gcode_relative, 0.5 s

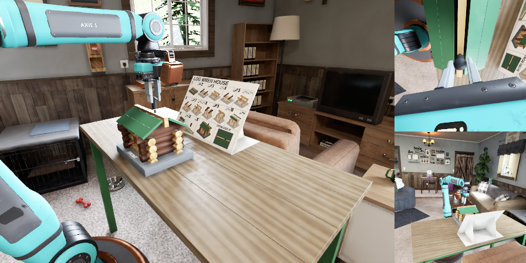R 428 55 242, 0 0 -100, 97 26 0, 26. Camera 77 -614 405, 59 72 -37, 77 -64 -2

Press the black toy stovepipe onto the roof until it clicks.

G91 G1 X0.2 Y0.1 Z-10.4 A0.0 B0.0 C0.0 S20.0
